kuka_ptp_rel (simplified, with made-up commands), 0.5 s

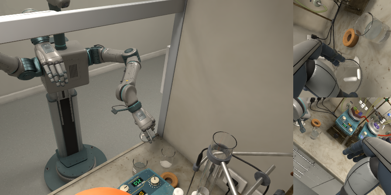R joints 151 45 74 91 -36 -105 69, 488 -141 1287, 0 0 -100, 98 18 0, 93, tips 15 -10 122, 21 103 119, 4 105 123, -13 105 119, -28 101 98. L joints 109 24 71 67 -88 -81 61, 726 157 1019, 6 37 -93, -100 6 -4, 66, tips 15 -7 122, 24 -87 123, 6 -88 123, -8 -28 65, -17 -31 57. Torso joints 767. Camera 1311 -324 1784, -64 50 -59, 56 82 8

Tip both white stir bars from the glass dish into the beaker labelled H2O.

R: PTP_REL {A1 0.04, A2 -0.10, A3 0.02, A4 -0.20, A5 0.11, A6 -0.11, A7 -0.03}
L: PTP_REL {A1 -3.48, A2 -3.11, A3 5.37, A4 -6.84, A5 0.04, A6 8.89, A7 -30.86}
L: GRIP(51.4)
SET_torso({t1 -0.9})
